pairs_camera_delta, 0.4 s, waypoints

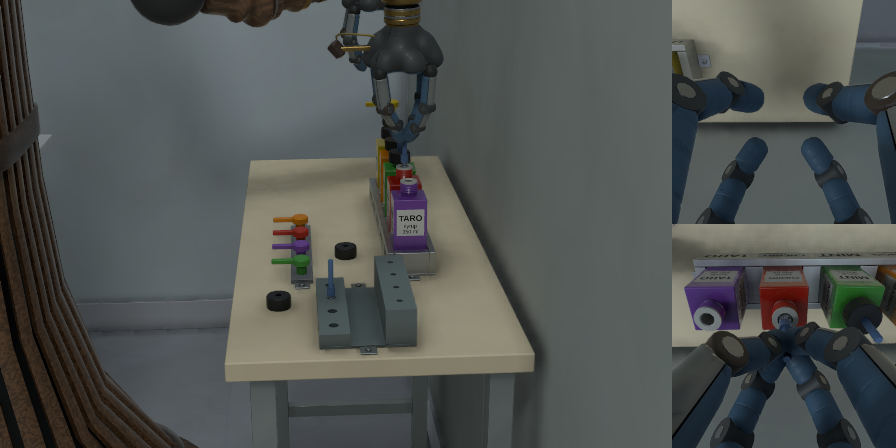R 114 -157 1745, 3 93 36, 68 -28 68, 2, tips 0 -8 180, 10 1 179, 0 14 180, -11 1 179. L 78 -342 2162, 1 94 34, -73 -22 64, 50, tips 0 35 178, 35 0 178, 0 -35 178, -35 1 178. Base. Camera 656, -1 -94 -34

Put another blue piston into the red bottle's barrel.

R: position x=+0 y=+9 z=+4 rotation rx=-0.1 ry=+0.0 rz=+0.1 grip=-2 thumb thumb_x=+0 thumb_y=+11 thumb_z=-7 index index_x=-15 index_y=+2 index_z=-9 middle middle_x=+0 middle_y=-20 middle_z=-11 ring ring_x=+15 ring_y=+1 ring_z=-9 | L: position x=+0 y=+0 z=+0 rotation rx=+0.2 ry=+0.0 rz=+0.0 grip=+1 thumb thumb_x=+0 thumb_y=+0 thumb_z=+0 index index_x=+1 index_y=+0 index_z=+0 middle middle_x=+0 middle_y=+0 middle_z=+0 ring ring_x=+0 ring_y=+0 ring_z=+0 | base forward=+1 left=+0 turn_left=+0.0
